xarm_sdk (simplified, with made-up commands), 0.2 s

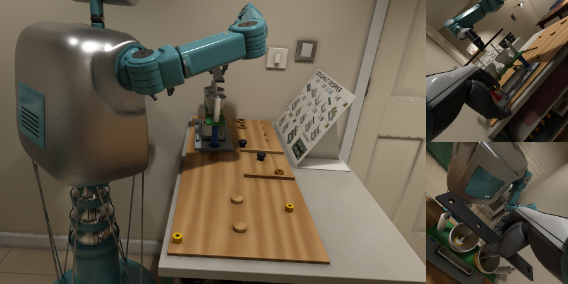R 473 -108 272, 1 2 -100, -74 67 1, 26, tips 15 25 124, 21 66 125, 5 66 126. L 388 103 142, 20 -37 -91, -44 79 -42, 54, tips 15 -12 125, 21 -81 126, 4 -82 125. Base. Camera -442 -932 532, 68 61 -41, 69 -72 7
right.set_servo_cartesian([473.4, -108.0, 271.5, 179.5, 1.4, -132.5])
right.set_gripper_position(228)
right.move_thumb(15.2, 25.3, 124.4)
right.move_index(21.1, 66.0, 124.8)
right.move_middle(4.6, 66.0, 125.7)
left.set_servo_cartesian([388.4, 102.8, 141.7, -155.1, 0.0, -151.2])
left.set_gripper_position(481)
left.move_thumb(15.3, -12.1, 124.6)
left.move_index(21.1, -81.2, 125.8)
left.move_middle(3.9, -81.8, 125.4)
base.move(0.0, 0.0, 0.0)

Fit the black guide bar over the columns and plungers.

right.set_servo_cartesian([472.9, -107.6, 266.6, 179.6, 1.4, -132.4])
right.set_gripper_position(95)
right.move_thumb(18.3, 58.1, 112.2)
right.move_index(20.7, 47.6, 118.1)
right.move_middle(4.9, 51.9, 119.7)
left.set_servo_cartesian([388.4, 102.9, 141.8, -155.1, 0.0, -151.2])
left.set_gripper_position(482)
left.move_thumb(15.6, -12.1, 124.6)
left.move_index(21.1, -81.4, 125.8)
left.move_middle(3.9, -81.8, 125.3)
base.move(0.0, -0.1, 0.0)
